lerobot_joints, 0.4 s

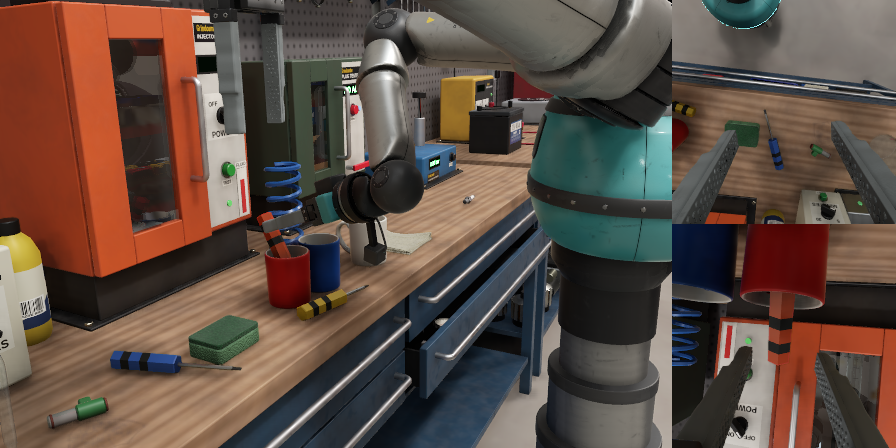R joints 99 16 -137 124 -154 106 -33, 452 -134 137, 86 -36 -35, 39 92 0, 54. L joints 121 48 -93 109 117 -102 63, 346 154 328, 0 0 -100, 0 100 0, 80. Torso joints 241. Camera 66 716 384, 32 -91 -26, -94 -33 -4
{"right_j1.pos": 98.9, "right_j2.pos": 15.9, "right_j3.pos": -137.4, "right_j4.pos": 124.1, "right_j5.pos": -154.3, "right_j6.pos": 105.9, "right_j7.pos": -33.5, "right_grip.pos": 67, "left_j1.pos": 121.2, "left_j2.pos": 47.9, "left_j3.pos": -93.4, "left_j4.pos": 109.0, "left_j5.pos": 116.5, "left_j6.pos": -101.6, "left_j7.pos": 63.3, "left_grip.pos": 100, "t1.pos": 241.5}

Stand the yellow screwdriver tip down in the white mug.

{"right_j1.pos": 100.9, "right_j2.pos": 9.0, "right_j3.pos": -127.8, "right_j4.pos": 117.4, "right_j5.pos": -129.0, "right_j6.pos": 107.8, "right_j7.pos": -28.8, "right_grip.pos": 46, "left_j1.pos": 125.8, "left_j2.pos": 65.6, "left_j3.pos": -94.7, "left_j4.pos": 116.4, "left_j5.pos": 116.4, "left_j6.pos": -107.9, "left_j7.pos": 54.4, "left_grip.pos": 100, "t1.pos": 239.9}
